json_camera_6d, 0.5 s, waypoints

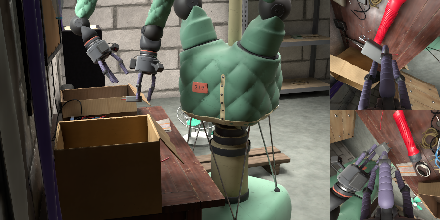R -176 -123 1680, 59 81 -1, -80 59 12, 60. L -86 -49 1661, -16 99 1, 50 7 86, 42. Camera 639, -2 -96 -29
{"right": {"position": [-0.176, -0.123, 1.680], "rotation": [-0.100, 0.064, -0.993, -0.800, 0.589, 0.118], "gripper": 0.060}, "left": {"position": [-0.086, -0.049, 1.661], "rotation": [-0.853, -0.144, 0.502, 0.497, 0.071, 0.865], "gripper": 0.042}}

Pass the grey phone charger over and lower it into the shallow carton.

{"right": {"position": [-0.157, -0.097, 1.675], "rotation": [-0.041, -0.005, -0.999, -0.739, 0.673, 0.026], "gripper": 0.061}, "left": {"position": [-0.095, -0.060, 1.672], "rotation": [-0.842, -0.143, 0.520, 0.514, 0.078, 0.854], "gripper": 0.030}}
